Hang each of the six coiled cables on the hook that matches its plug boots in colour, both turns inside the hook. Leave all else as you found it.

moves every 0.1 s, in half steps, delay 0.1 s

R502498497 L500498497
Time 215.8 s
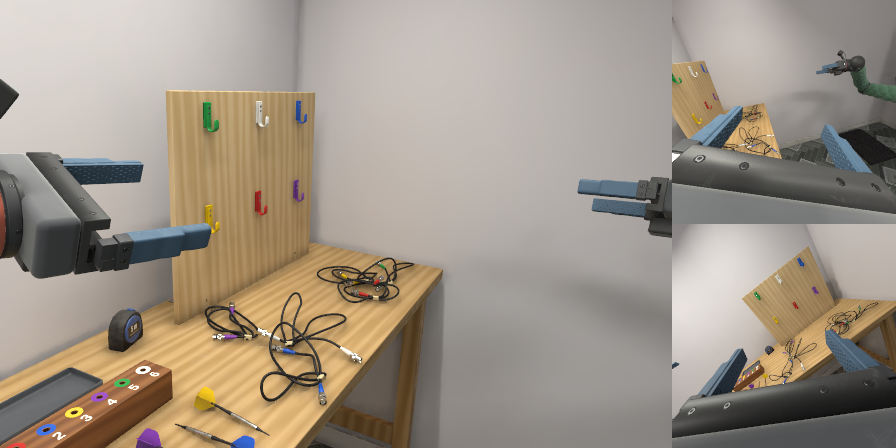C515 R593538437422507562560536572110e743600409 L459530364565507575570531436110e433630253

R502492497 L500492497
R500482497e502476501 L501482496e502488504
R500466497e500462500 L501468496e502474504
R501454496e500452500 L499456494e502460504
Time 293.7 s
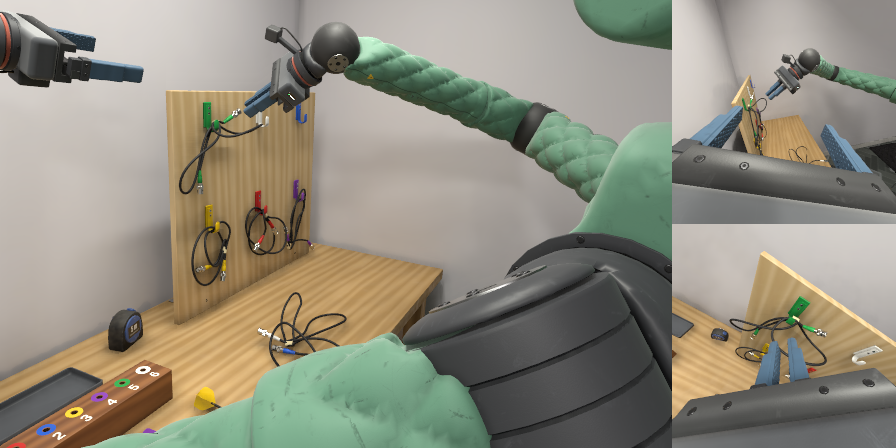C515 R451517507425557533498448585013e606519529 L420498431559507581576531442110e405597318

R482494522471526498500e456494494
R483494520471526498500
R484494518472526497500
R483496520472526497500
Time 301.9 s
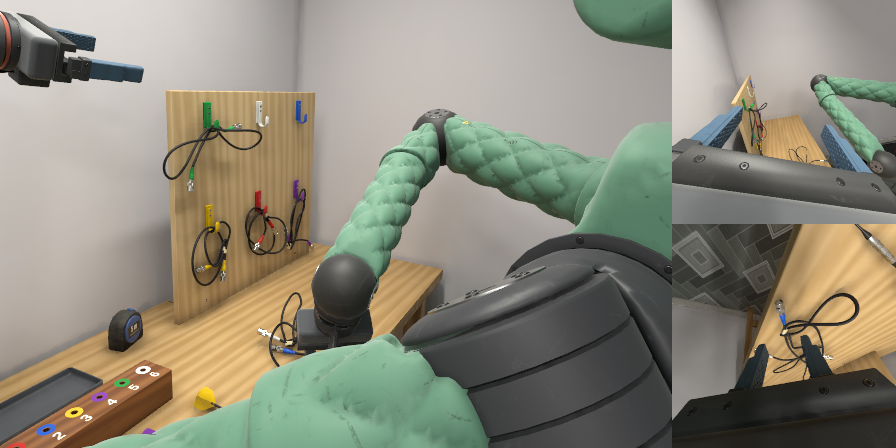C515 R497615438492585552401500484049e553526515 L420498431559507581576531442110e405597318

hold
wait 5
R500498500
hold
hold
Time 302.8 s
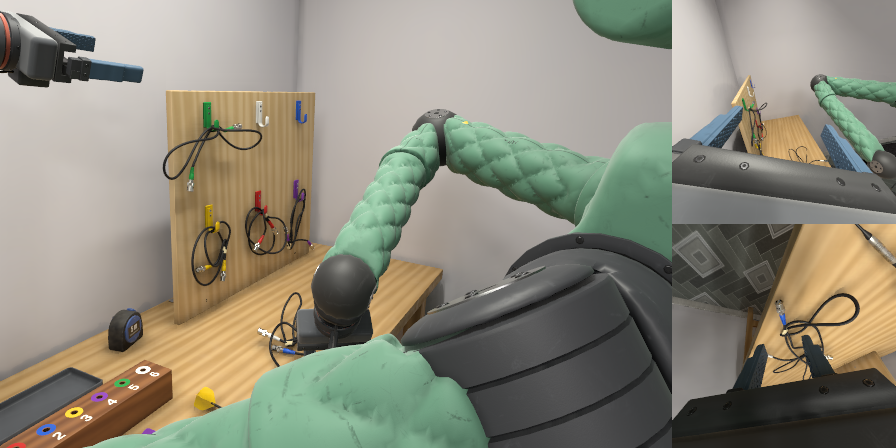C515 R497615438492585552401500484049e553526515 L420498431559507581576531442110e405597318

hold
R502510501500500500495
R499524502500502500481
R498542503
R498552503
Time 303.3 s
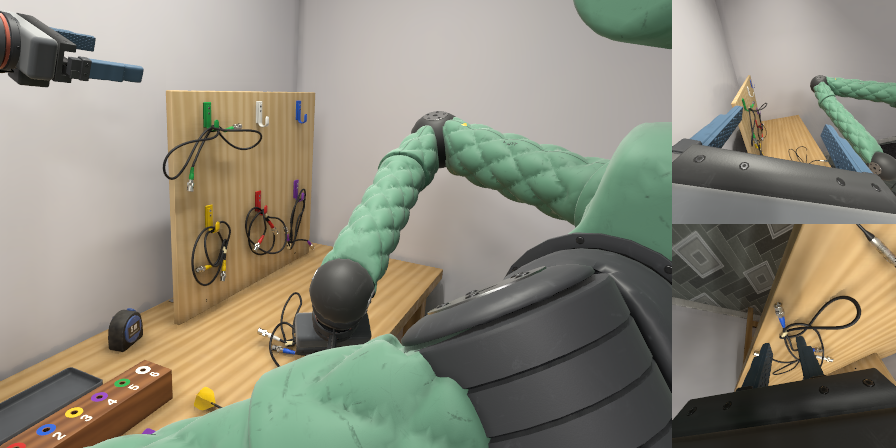C515 R496619438492585552401500485030e552529515 L420498431559507581576531442110e405597318

R498550503
R500540500
R503528499
R503516499
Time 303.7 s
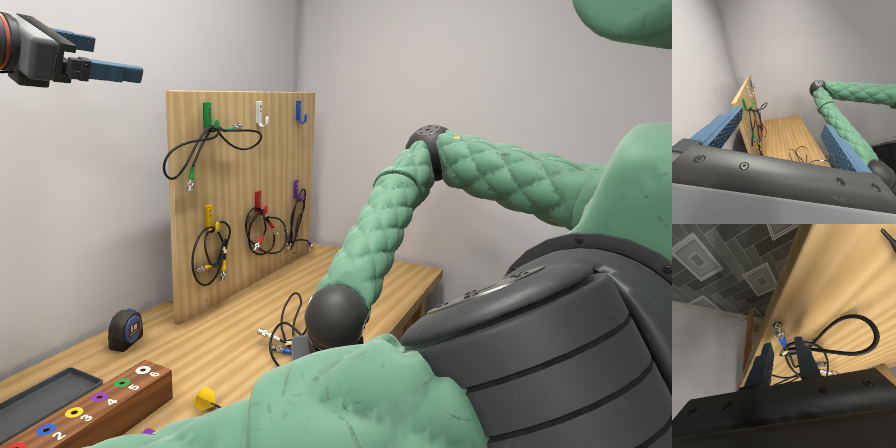C515 R496629439493585552401500485030e551535515 L420498431559507581576531442110e405597318

R503506499
hold
hold
R502498501500500500470
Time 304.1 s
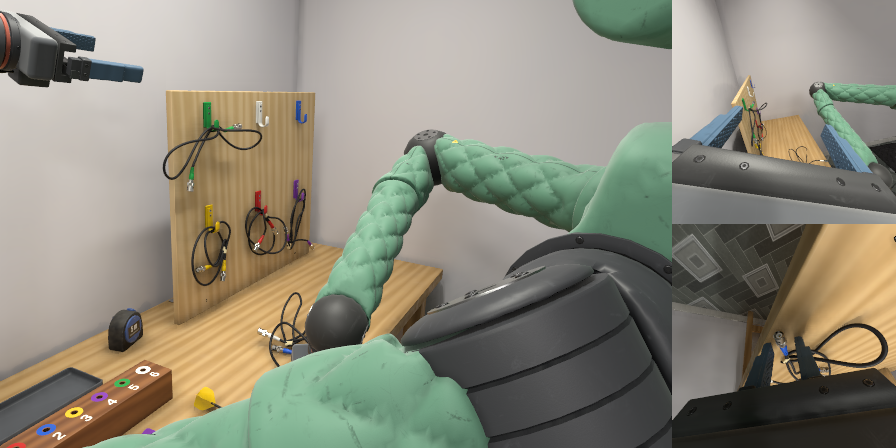C515 R496630439492585552401500485030e550536515 L420498431559507581576531442110e405597318

hold
hold
hold
hold
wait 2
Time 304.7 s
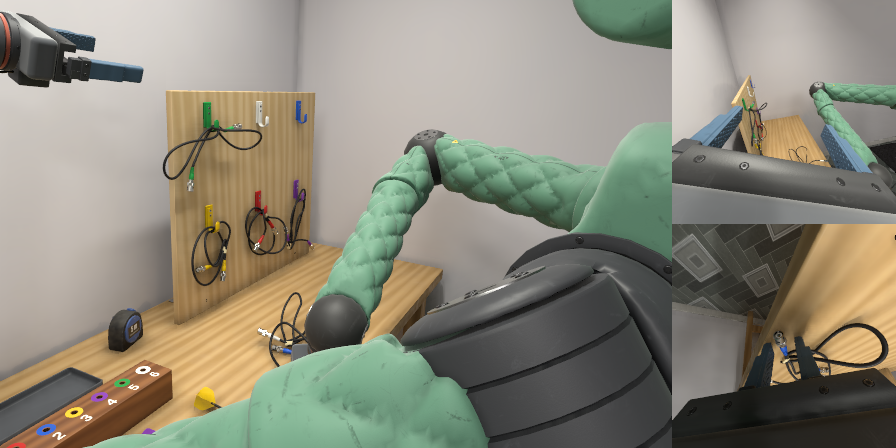C515 R496631439492585552401500485015e551536515 L420498431559507581576531442110e405597318

hold
hold
hold
hold
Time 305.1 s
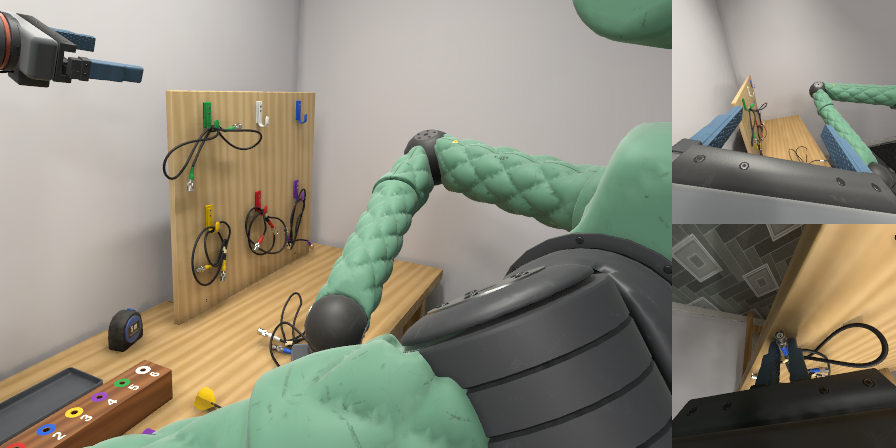C515 R496631439492585552401500485012e551536515 L420498431559507581576531442110e405597318

R501492498
R501482498499502502500
R497464501495506504500
R495444504491510506500
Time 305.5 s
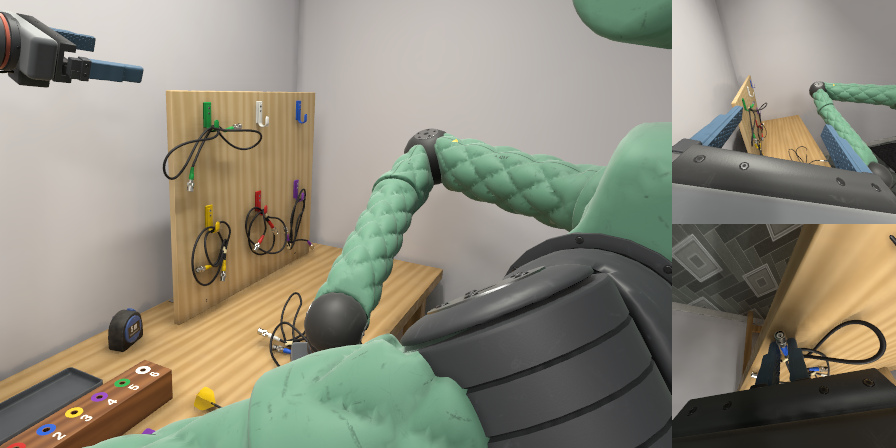C515 R496629439492585552401500486012e551535515 L420498431559507581576531442110e405597318

R491424506488516509500
R488412509485522512500e547464522
R484404514483526513500e551464520
R484400518480526514500e563468524
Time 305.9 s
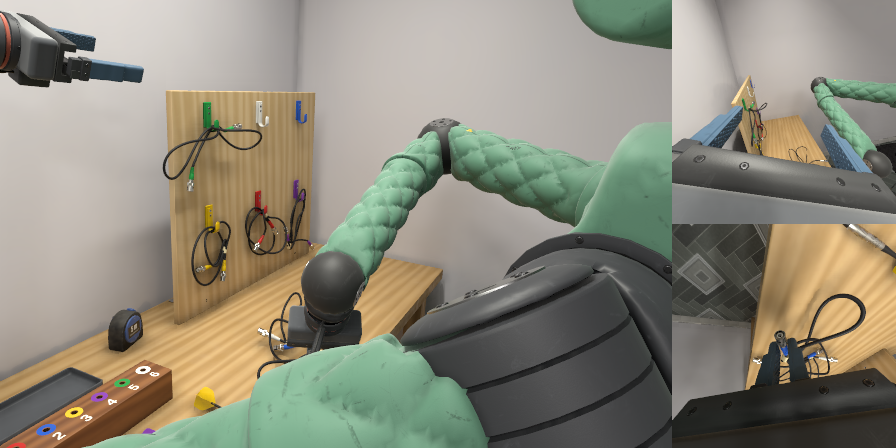C515 R493613440492589545400492499012e561527519 L420498431559507581576531442110e405597318

R483400525479528515500e569474526
R482402529478528517500e571478525
R483402532478528517500
R485404533479528515500
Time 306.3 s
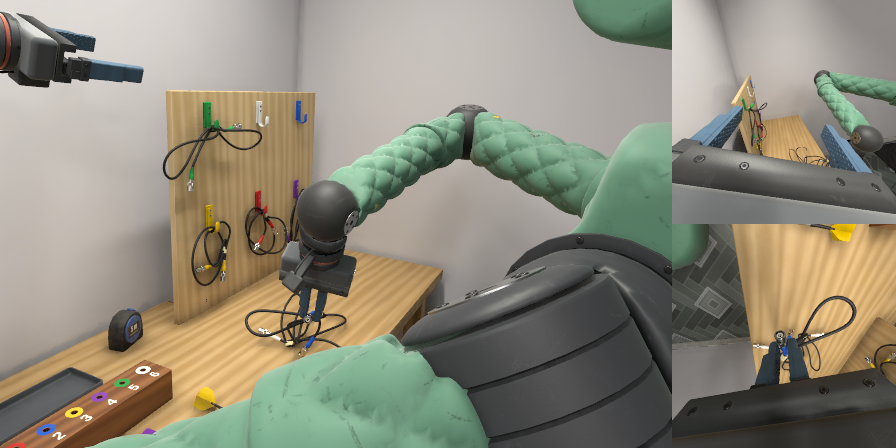C515 R489592446490594532404482521012e576521524 L420498431559507581576531442110e405597318

R489410540479530515500
R493420550478530517500
R501436564478528517500
R505448576479528515500
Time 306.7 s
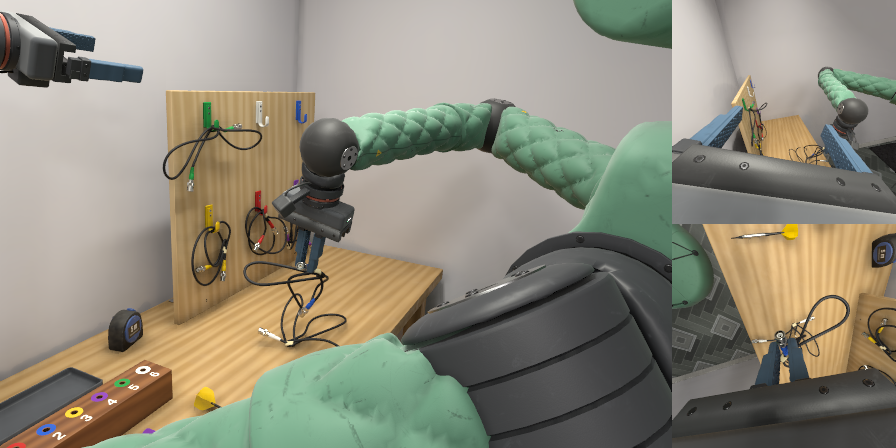C515 R486575455484597519413477544012e592520528 L420498431559507581576531442110e405597318

R509456581479528515500e593516517
R510460583478530517500
R510460583480530518500
R511460586481528516500
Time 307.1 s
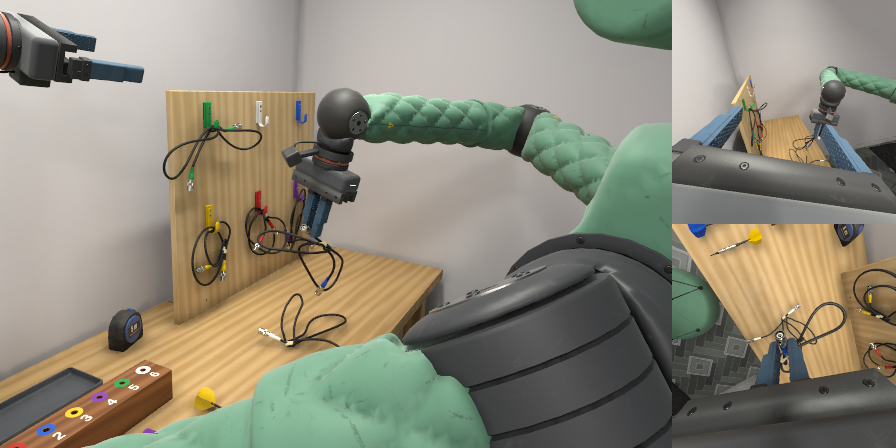C515 R488566472476597508428477565012e613523530 L420498431559507581576531442110e405597318

R511462586479528515500
R510460588478528517500
R510460588478528517500
R511458586479528515500e553514497
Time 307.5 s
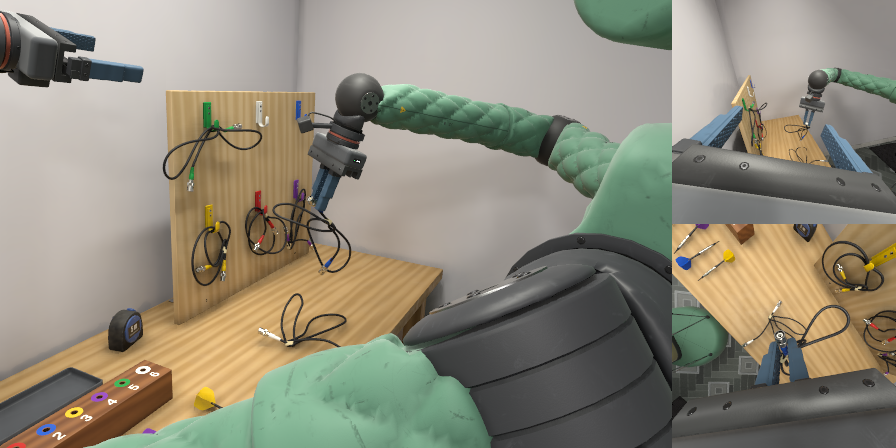C515 R490558490465594499445480581012e628528531 L420498431559507581576531442110e405597318

R510460588479530515500
R509460585481530516500
R510460588478530517500
R508458587478528517500
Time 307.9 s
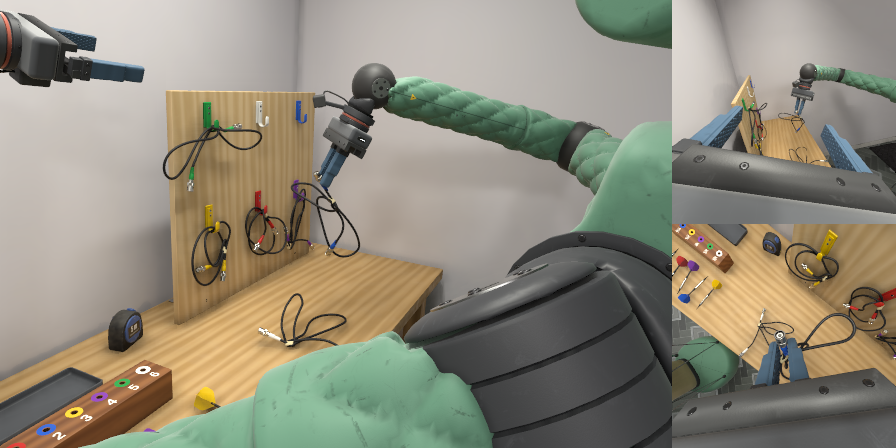C515 R491550509454589493465489593012e640530529 L420498431559507581576531442110e405597318

R508456590478530517500
R509458585479528515500
R510456588478530517500e524506496
R508456590478530517500
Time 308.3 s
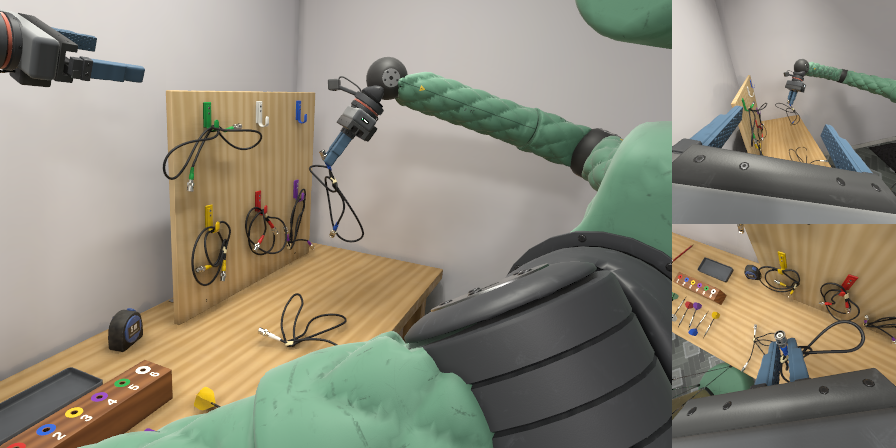C515 R493542527443581490486502599012e647532528 L420498431559507581576531442110e405597318

R508456590481530516500
R508458590481528516500
R508456590478530517500
R510456588478530517500
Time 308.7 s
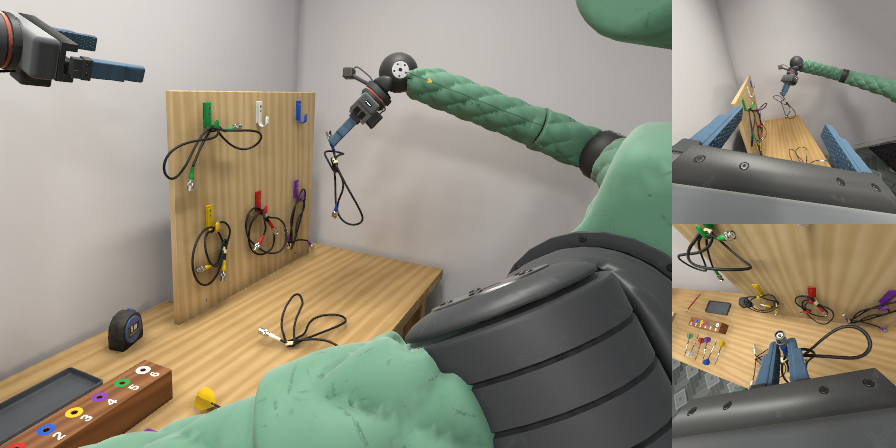C515 R495535544433574491503515599012e650533527 L420498431559507581576531442110e405597318

R508456590478530517500
R510456588481528516500
R508456590481530516500e486496503
R510458588479530515500
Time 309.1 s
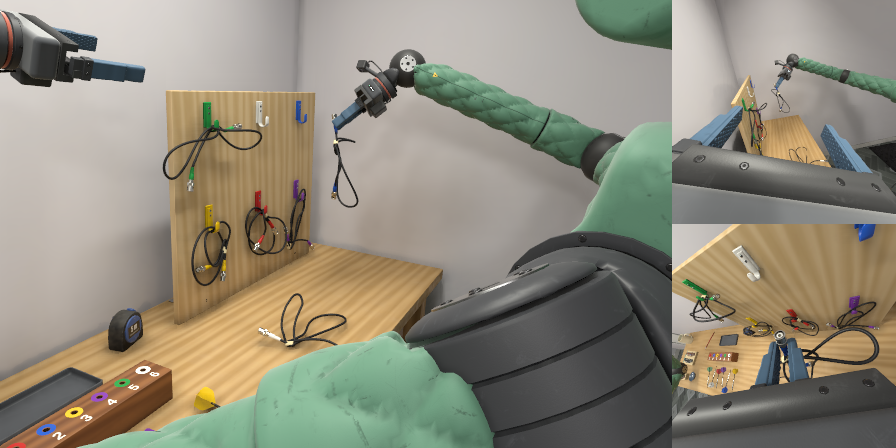C515 R497526563423564495521532592013e652534527 L421498431559507581575531442110e405597318

R508456587479530515500
R505456588479528515500
R495462581481528516500
R483468574481528516500
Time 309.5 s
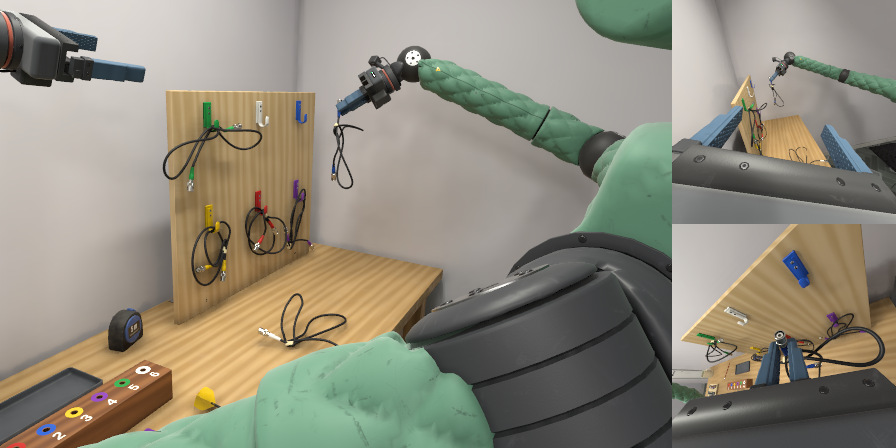C515 R499517585416554503536551578013e649533528 L421498431559507581575531442110e405597318

R468476556485524512500
R461482541488518509500
R464488525491512506500
R474492512495508504500
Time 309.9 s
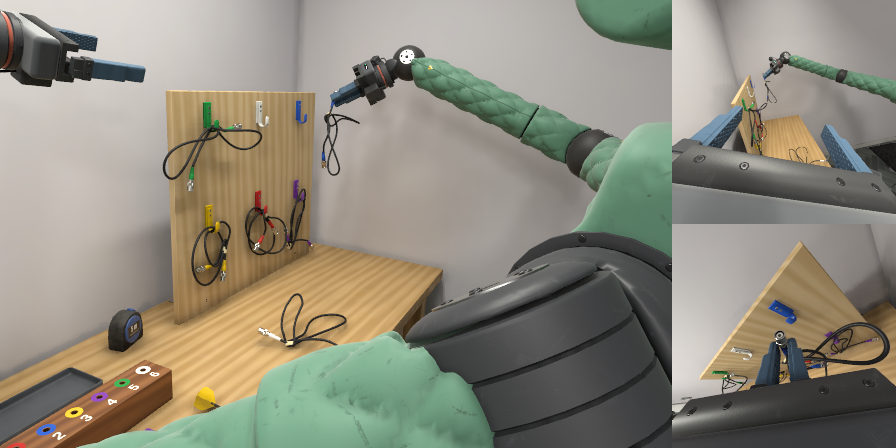C515 R493514596413548510542562567013e643532529 L421498431559507581575531442110e405597318

R487494502498504503500
hold
hold
hold
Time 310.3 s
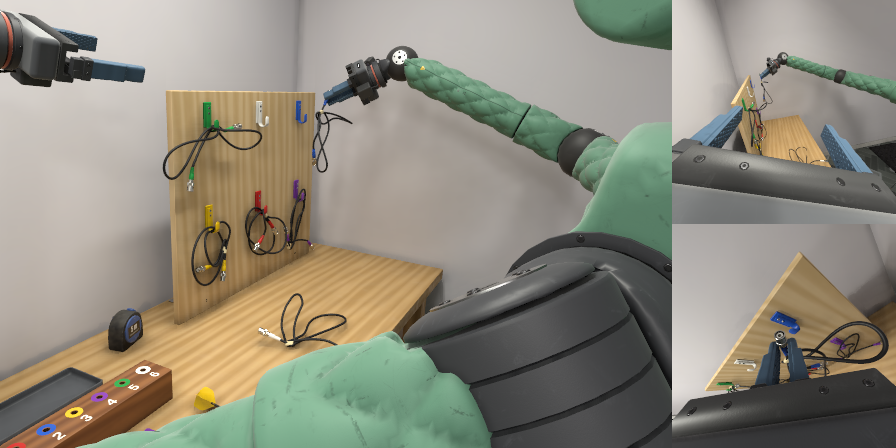C515 R490513598412546512543564564013e640532530 L421498431559507581575531442110e405597318

hold
hold
R499496495
R497494493
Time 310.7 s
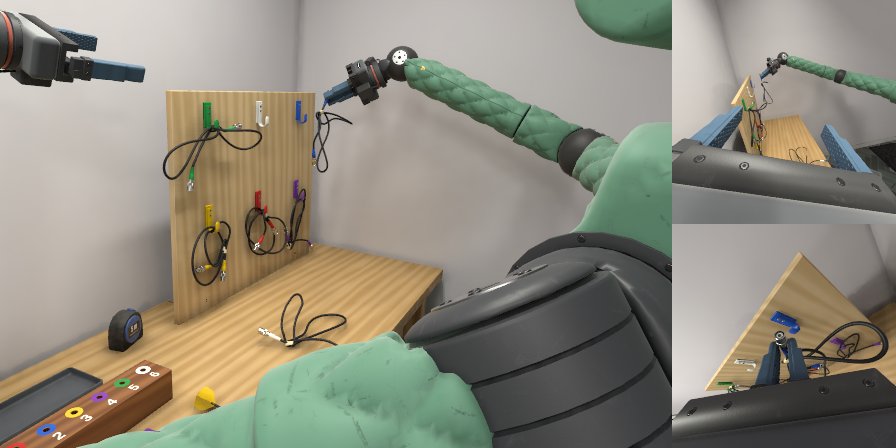C515 R490513598412546512542564564013e640532530 L420498431559507581575531442110e405597318

hold
hold
hold
hold
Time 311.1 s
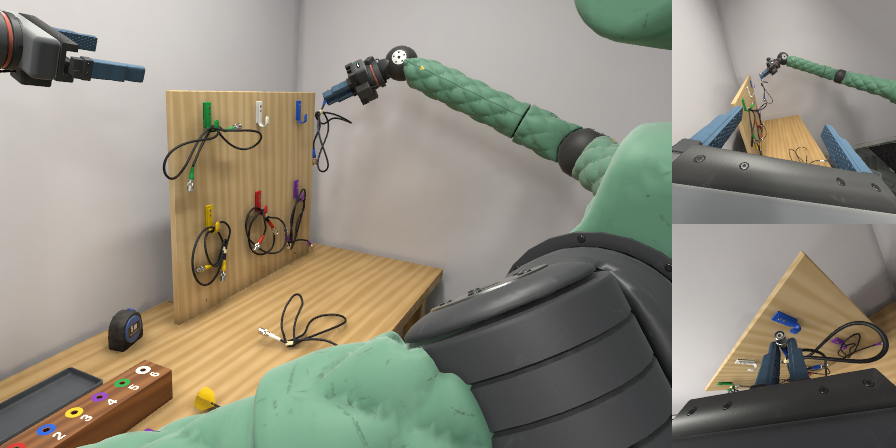C515 R489513598412546512542564564013e639532530 L421498431559507581575531442110e405597318

hold
hold
hold
hold
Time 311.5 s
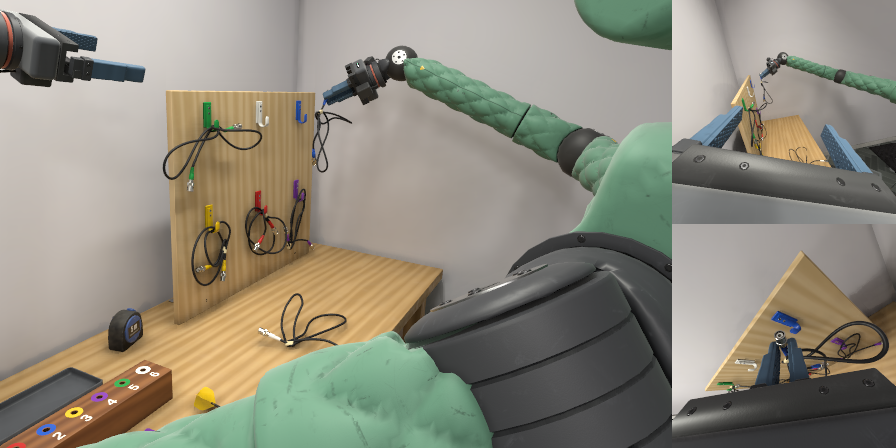C515 R489513598412546512542564564013e639532530 L421498431559507581575531442110e405597318

hold
hold
hold
hold
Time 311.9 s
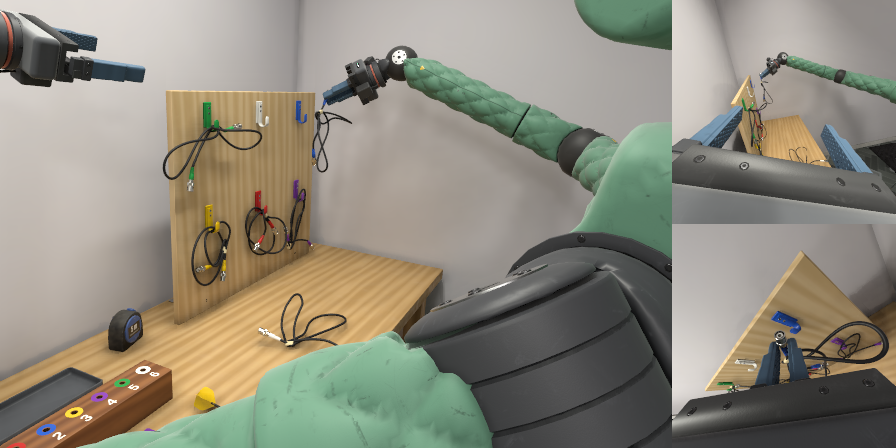C515 R489513598412546512542564564013e639532530 L421498431559507581575531442110e405597318

hold
hold
hold
R489496503
R478496510
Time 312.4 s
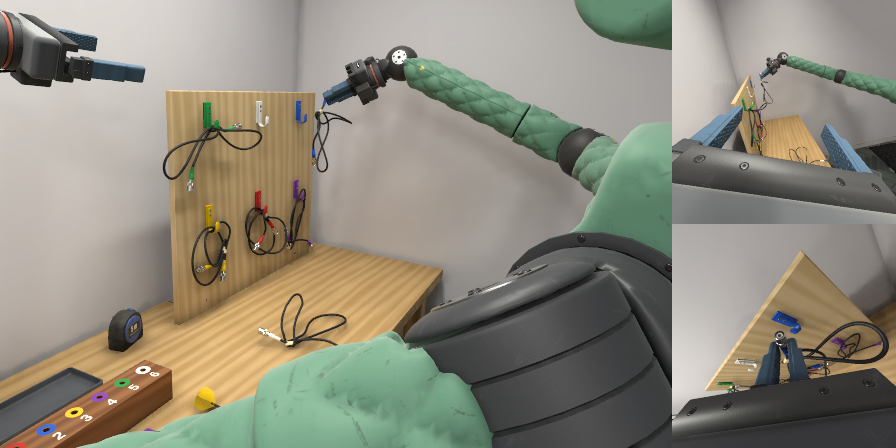C515 R489513598412546512542564564013e639532530 L421498431559507581575531442110e405597318

R463498518e439492507
R456498522502502501500
R457496521
R462498516
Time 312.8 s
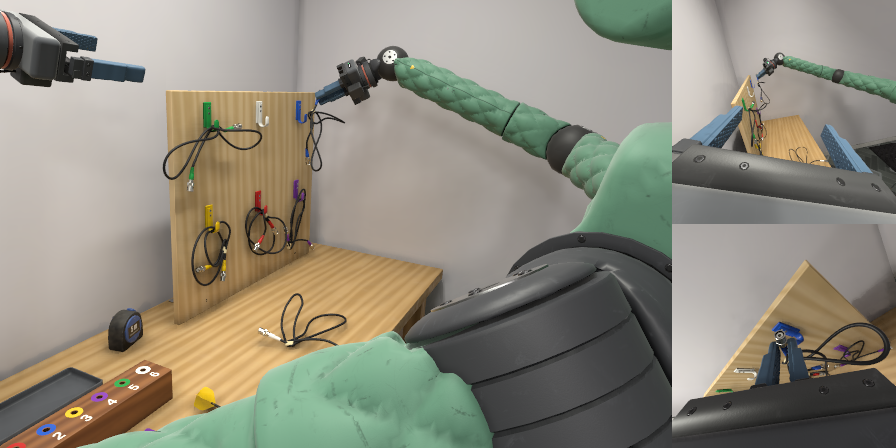C515 R481514603412546512543564564013e629530531 L420498431559507581576531442110e405597318

R475502510
R484510504
R495518501
R499522497
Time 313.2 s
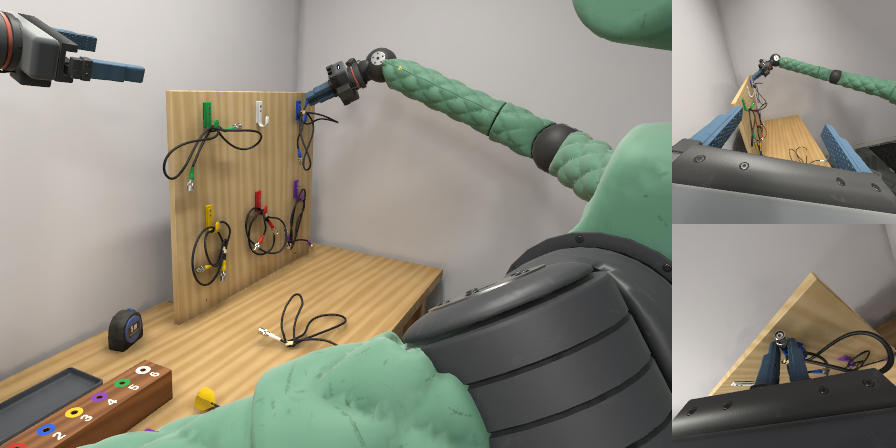C515 R476515605412546513543564564013e625531531 L420498431559507581575531442110e405597318

R502520497
R502516497
R502508497
hold
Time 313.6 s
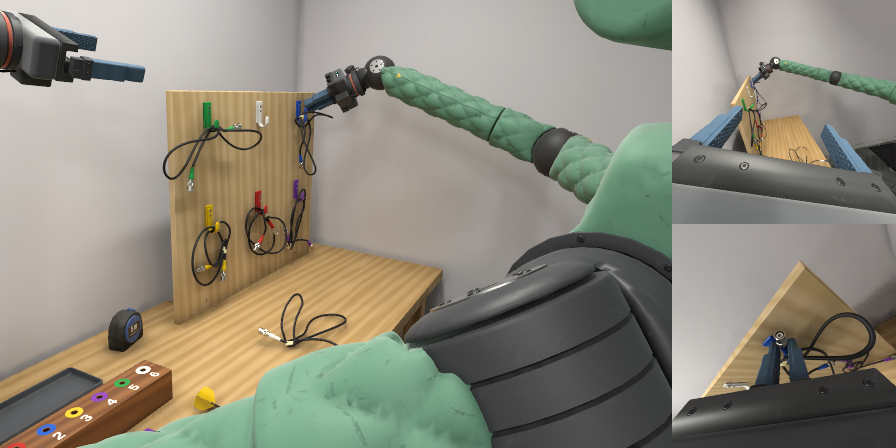C515 R476520606412546513543564564013e626533531 L421498431559507581575531442110e405597318

hold
hold
hold
hold
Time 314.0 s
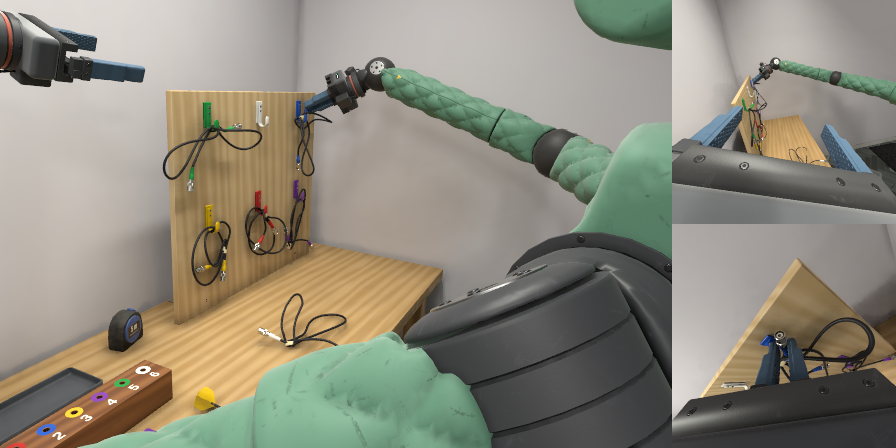C515 R476520605412546513543564564013e626533531 L420498431559507581575531442110e405597318

hold
hold
hold
hold
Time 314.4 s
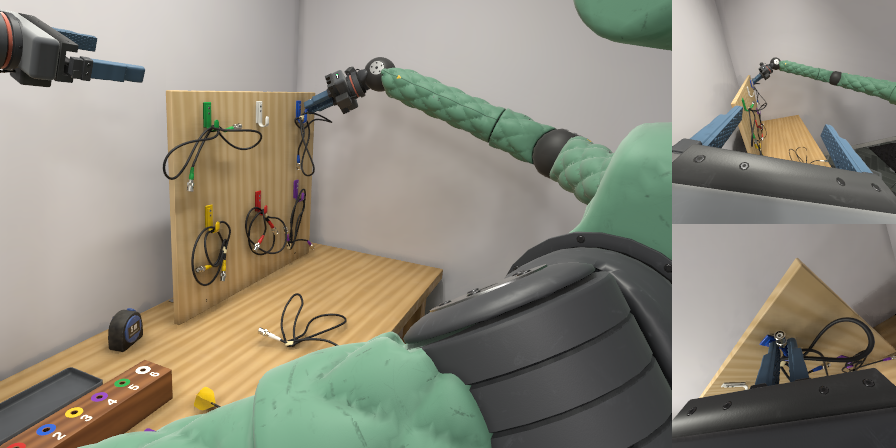C515 R476520605412546513543564564013e626533531 L420498431559507581575531442110e405597318

hold
hold
hold
hold
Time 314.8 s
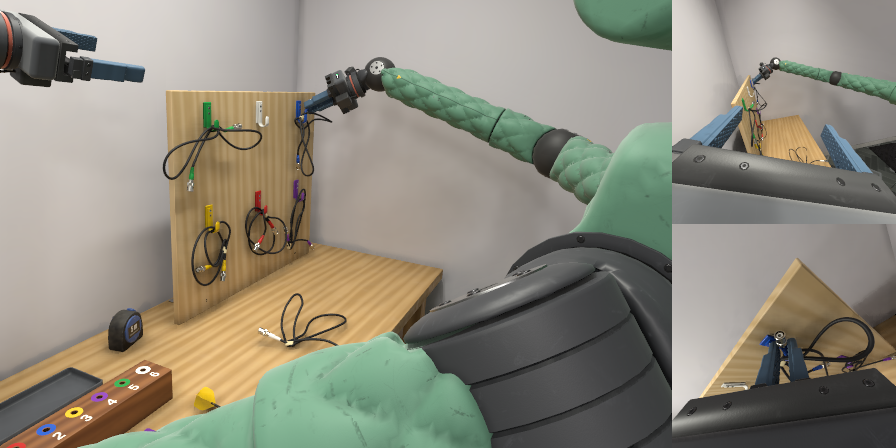C515 R476520605412546513543564564013e626533531 L420498431559507581575531442110e405597318

R499490497501494498500
R499482497501488498500
R499474502500480500500
R499472502500476500500
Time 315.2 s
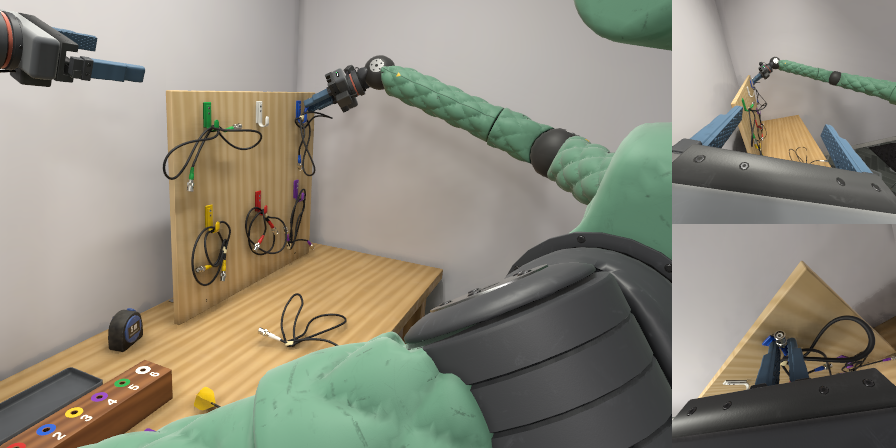C515 R476519606412546508539564566013e622533532 L420498431559507581576531442110e405597318

R499480502500478500500
R500494500500486500500
R501510498500494500500
R503516495
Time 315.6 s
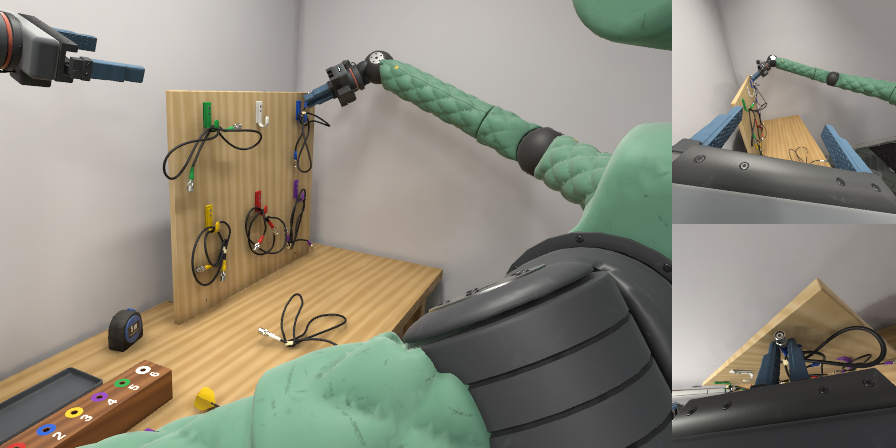C515 R476517607411546496530564571013e617533532 L420498431559507581575531442110e405597318

R503516495
R502512497
R502506497
hold
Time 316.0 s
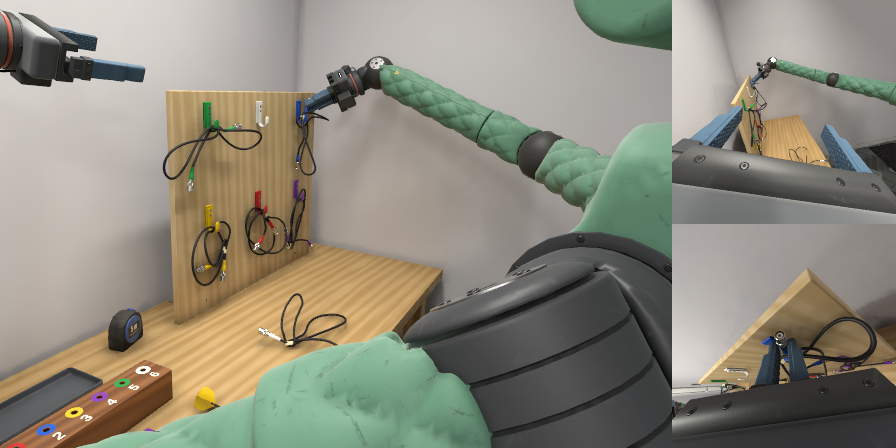C515 R476520606411546496530564571013e618535532 L421498431559507581575531442110e405597318

hold
hold
hold
hold
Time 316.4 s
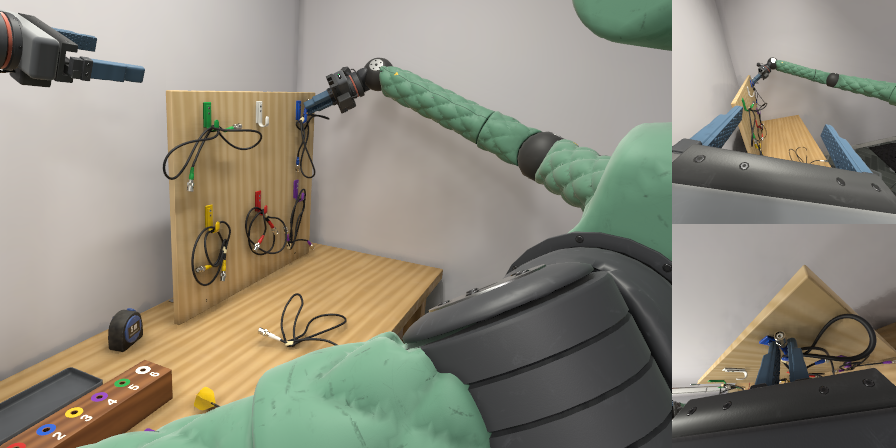C515 R476520606411546496530564571012e618535532 L420498431559507581575531442110e405597318

hold
R504494498
hold
hold
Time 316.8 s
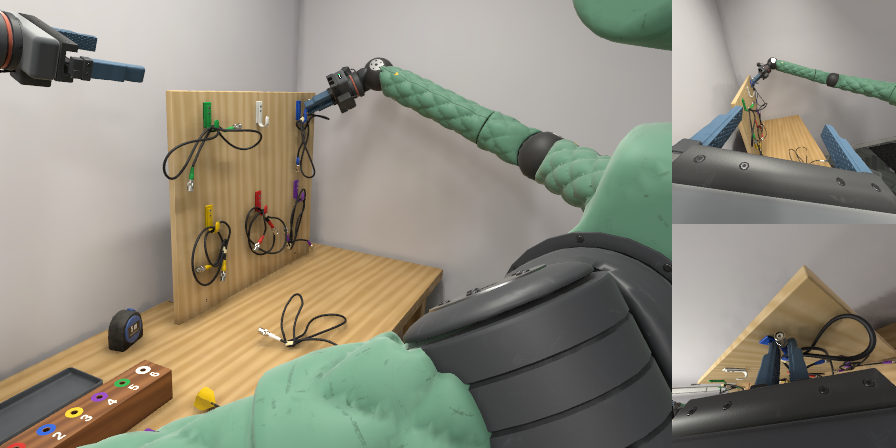C515 R476520607411546496530564571013e618535532 L420498431559507581575531442110e405597318

hold
hold
hold
hold
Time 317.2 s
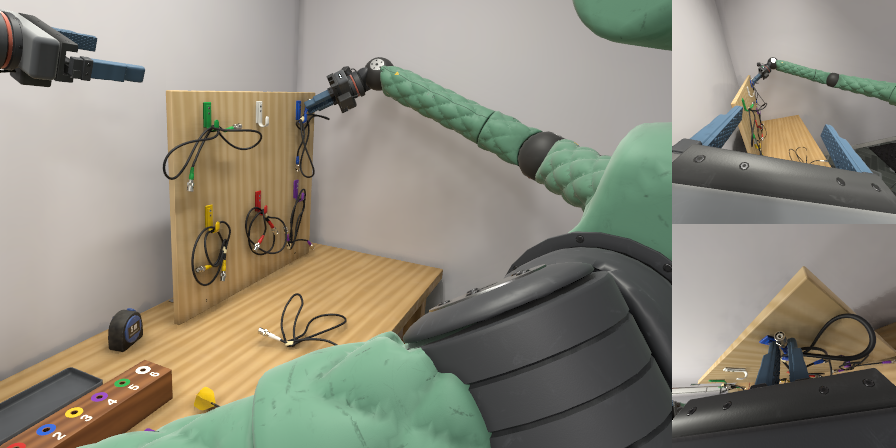C515 R476520607411546496530564571012e618535532 L420498431559507581575531442110e405597318

hold
hold
hold
hold
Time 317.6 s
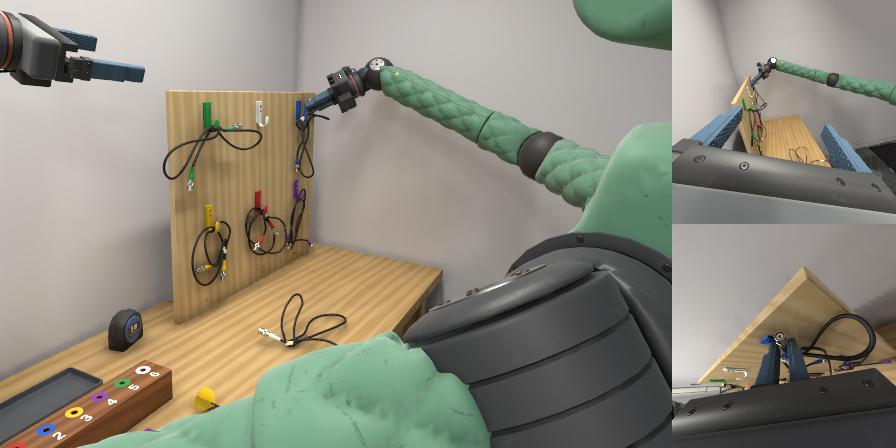C515 R476520607411546496530564571012e618535532 L420498431559507581575531442110e405597318

hold
hold
hold
hold
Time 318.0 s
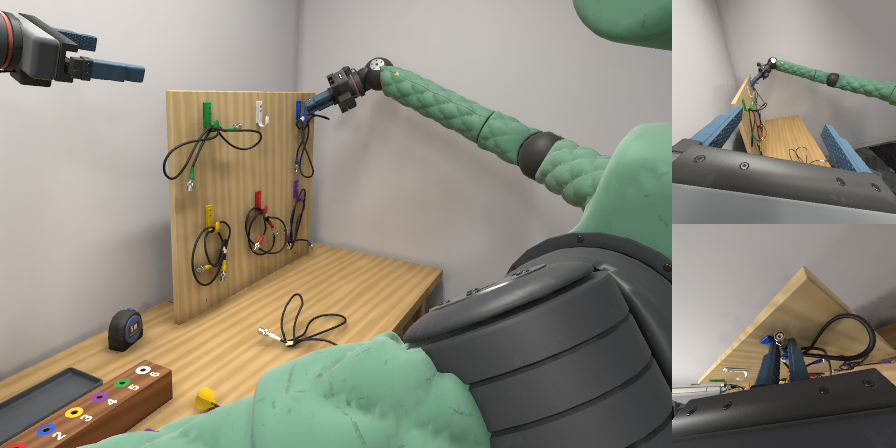C515 R476520607411546496530564571012e618535532 L420498431559507581575531442110e405597318

hold
hold
hold
hold
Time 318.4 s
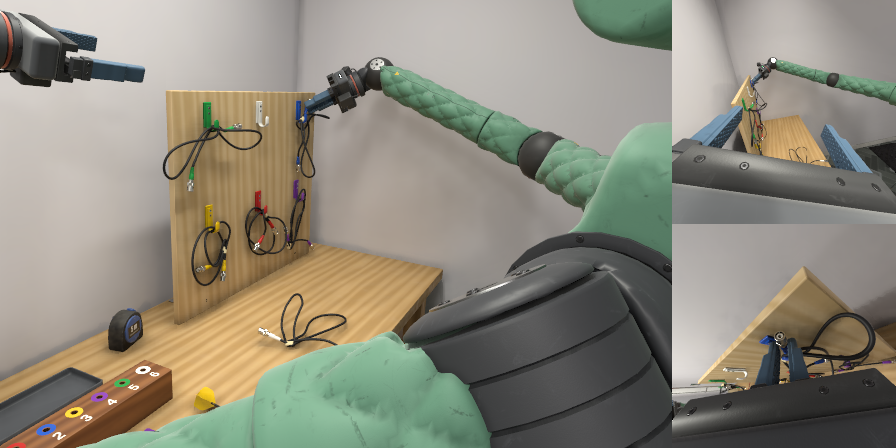C515 R476520607411546496530564571012e618535532 L420498431559507581575531442110e405597318

hold
hold
hold
hold
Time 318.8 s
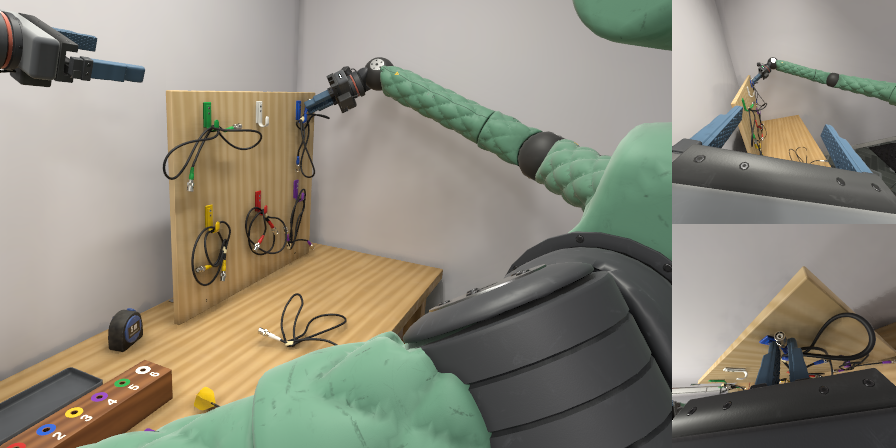C515 R476520607411546496530564571012e618535532 L420498431559507581575531442110e405597318

hold
hold
hold
hold
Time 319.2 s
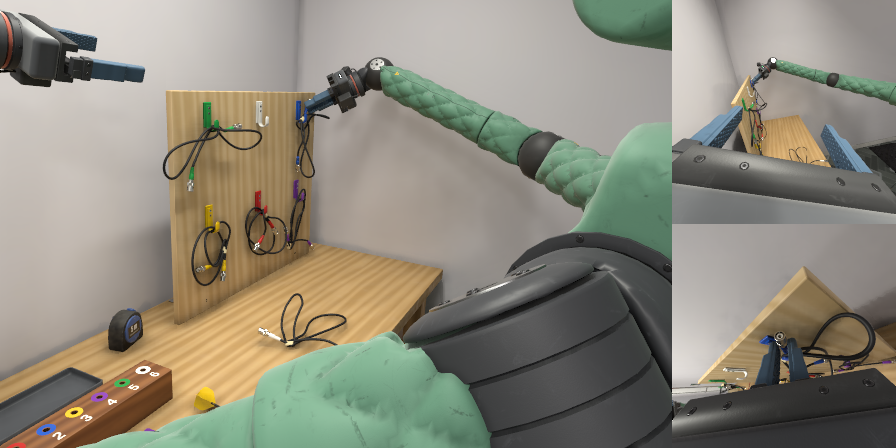C515 R476520607411546496530564571012e618535532 L420498431559507581575531442110e405597318

hold
hold
hold
hold
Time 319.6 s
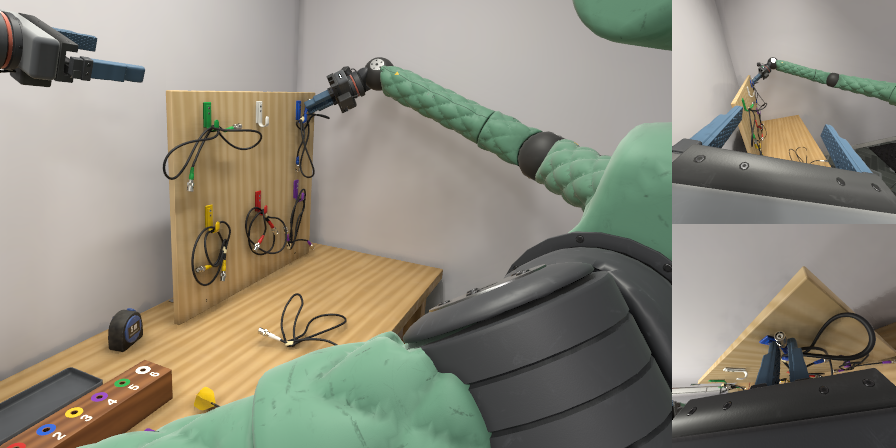C515 R476520607411546496530564571012e618535532 L420498431559507581575531442110e405597318

hold
hold
hold
hold
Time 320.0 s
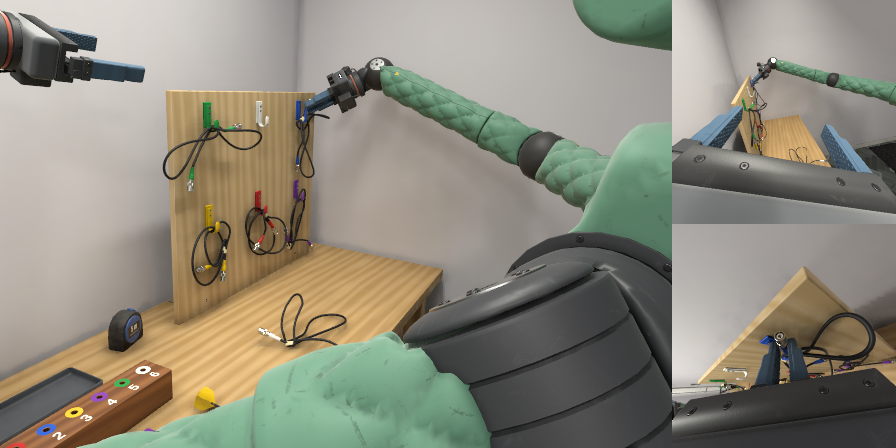C515 R476520607411546496530564571012e618535532 L420498431559507581575531442110e405597318

hold
hold
hold
hold
